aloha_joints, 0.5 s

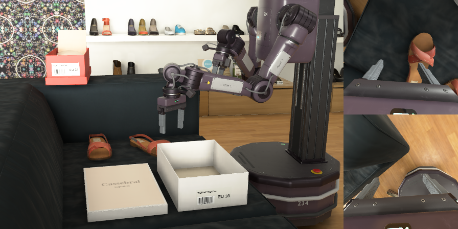R joints -3 17 -41 143 18 -113 58, 323 -57 191, 25 16 -96, -44 -86 -26, 110. L joints 27 0 11 79 -17 -106 135, 571 277 82, 0 0 -100, 78 62 0, 87. Torso joints 403. Camera 789 1798 537, -14 -96 -25, -99 14 1
[0.464, 0.007, 0.192, 1.386, -0.291, -1.849, 2.348, 0.79, -0.061, 0.297, -0.723, 2.493, 0.310, -1.965, 1.009, 1.00, 0.403]

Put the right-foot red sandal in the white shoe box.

[0.777, 0.071, 0.097, 0.860, -0.250, -1.640, 2.275, 0.79, -0.062, 0.299, -0.724, 2.494, 0.309, -1.964, 1.011, 1.00, 0.403]
